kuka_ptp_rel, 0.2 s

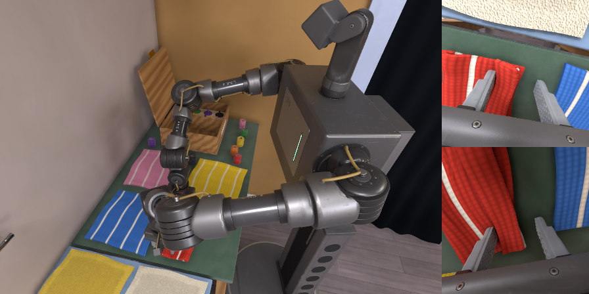R joints 77 8 -123 86 -55 -10 95, 465 -99 22, 0 0 -100, 96 -28 0, 55. L joints 77 2 -124 70 -54 -1 -125, 521 82 22, 0 0 -100, 96 -28 0, 56. Torso joints 840. Base. Camera 403 600 969, -9 -75 -65, -100 7 6

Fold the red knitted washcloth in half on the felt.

R: PTP_REL {A1 -0.02, A2 0.00, A3 -0.01, A4 -0.14, A5 0.05, A6 0.09, A7 -0.12}
R: GRIP(55.3)
L: PTP_REL {A1 -0.03, A2 -0.04, A3 -0.03, A4 -0.18, A5 0.01, A6 0.11, A7 -0.10}
L: GRIP(55.4)
